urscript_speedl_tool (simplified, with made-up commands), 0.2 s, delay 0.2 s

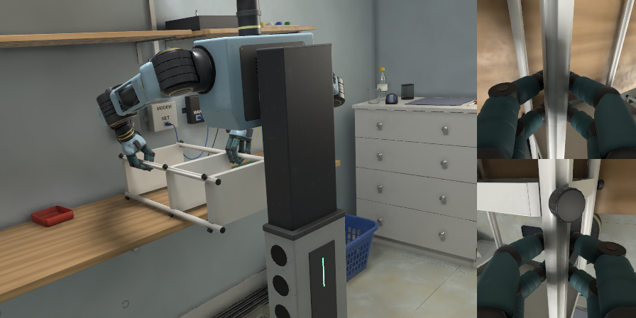R -41 389 1621, -29 92 -26, 69 39 61, 0, tips 18 -2 130, 19 6 131, -19 4 130, -19 -5 129. L -372 388 1615, 33 90 28, 68 -43 60, 0, tips 18 3 130, 19 -5 131, -19 -4 130, -19 5 130. Base. Camera 1346, -2 23 97, 100 8 0

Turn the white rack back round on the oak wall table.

right: speedl(in_tool([-0.018, 0.004, -0.044, -0.13, -0.06, -0.17]), a=5)
right: rq_move(255)
right: set_thumb([0.000, 0.000, 0.000])
right: set_index([0.000, 0.000, 0.000])
right: set_middle([0.000, -0.001, -0.005])
right: set_ring([0.000, 0.000, 0.000])
left: speedl(in_tool([-0.070, -0.001, -0.046, -0.01, 0.08, -0.18]), a=5)
left: rq_move(255)
left: set_thumb([0.000, 0.000, 0.000])
left: set_index([0.000, 0.000, 0.000])
left: set_middle([0.000, 0.000, 0.000])
left: set_ring([0.000, 0.000, 0.000])
set_base([0.000, 0.000, 0.00])
